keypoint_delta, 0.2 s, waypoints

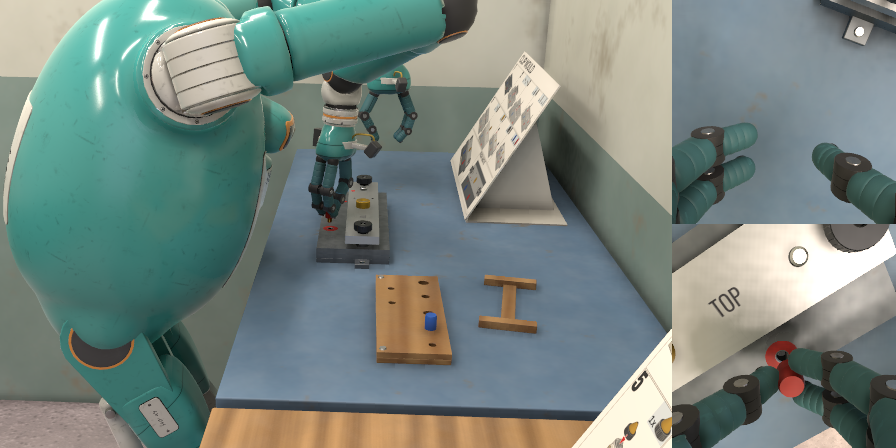R 0 468 1378, -7 100 -6, -51 -9 -86, 5, tips 0 -11 145, 12 11 145, -12 12 146. L 113 415 1697, 0 100 0, -97 0 -23, 34, tips 0 26 145, 12 -24 146, -12 -25 146. Base. Camera 533, 1 34 94, 100 -2 0

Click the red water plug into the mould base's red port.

R498510498506499503511501512t500507497i500496498m500492497 L500500500495500499504500501t500500499i500500500m500500500 B500500500
